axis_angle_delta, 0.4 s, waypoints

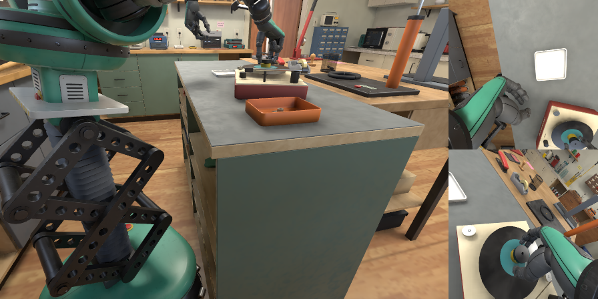R 597 -179 966, -1 0 -100, 99 -11 -1, 51, tips 15 14 124, 24 79 125, 6 80 125, -10 39 64, -22 39 59. L 586 132 1049, 0 -82 -57, 1 -57 82, 14, tips 15 -32 125, 24 -61 125, 6 -61 125, -10 -40 66, -21 -39 60. Base. Camera -158 -677 1057, 65 60 -47, 69 -73 1

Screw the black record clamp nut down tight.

right position: 0.3 -0.1 0.1; rotation: 0.02 0.00 1.00 44.1; gripper: 5.2; thumb: 0.0 0.0 0.0; index: 0.0 0.0 0.0; middle: 0.0 0.0 0.0; ring: 0.0 0.1 0.2; little: 0.0 0.1 0.0
left position: 0.1 0.0 0.1; rotation: -0.47 -0.87 0.10 0.1; thumb: -0.1 0.1 0.0; index: 0.0 0.0 0.0; middle: 0.0 0.0 0.0; ring: 0.0 0.0 -0.1; little: 0.0 0.0 0.0
base: 0.0 0.0 0.0
